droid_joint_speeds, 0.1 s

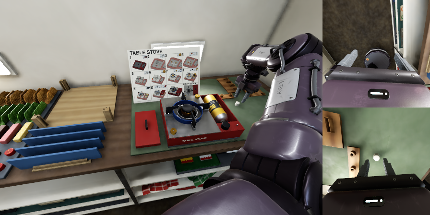R joints -42 117 -16 47 -49 55 -2, 331 -764 64, 0 1 -100, -98 21 0, 40. L joints 8 130 -13 117 -68 34 -19, 354 447 163, 0 0 -100, 71 -71 0, 110. Torso joints 624. Base. Head -36 43. Camera 121 -50 540, 59 -43 -68, -59 -81 0

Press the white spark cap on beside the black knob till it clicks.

[-0.25, -0.11, 0.17, -0.01, 0.19, -0.10, 0.13, 0.63, -0.01, 0.00, 0.00, 0.00, 0.00, 0.00, 0.00, 0.00, 0.000, 0.000, 0.000, 0.00, 0.00, 0.00]
